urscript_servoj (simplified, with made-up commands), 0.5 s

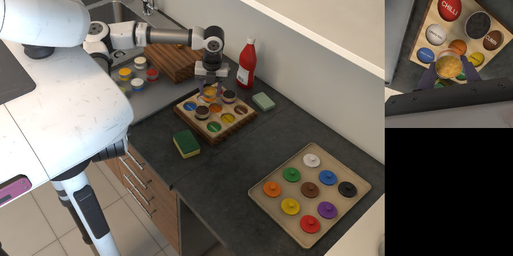R joints -68 99 88 111 80 89 92, 690 94 112, -1 0 -100, 71 -71 -1, 50. Torso joints 636. Base. Camera 52 -574 951, 43 51 -75, 77 -63 1
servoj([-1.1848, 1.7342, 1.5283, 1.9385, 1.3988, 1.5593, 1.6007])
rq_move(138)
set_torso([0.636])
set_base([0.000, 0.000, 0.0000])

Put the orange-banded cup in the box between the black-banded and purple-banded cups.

servoj([-1.1183, 1.7273, 1.5453, 1.8881, 1.4121, 1.5489, 1.5867])
rq_move(162)
